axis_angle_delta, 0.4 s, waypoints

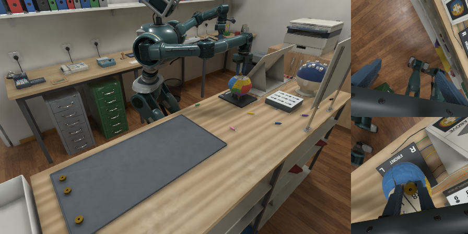R 545 44 166, 0 0 -100, 81 59 0, 29. L 368 331 284, 0 0 -100, 19 -98 0, 110. Base. Camera 530 -1222 642, -26 79 -56, 95 31 -2

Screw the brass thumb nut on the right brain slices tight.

right position: 0.0 0.0 0.0; rotation: 0.00 0.00 1.00 54.5
left position: 0.0 0.0 0.0
base: 0.0 0.0 0.0
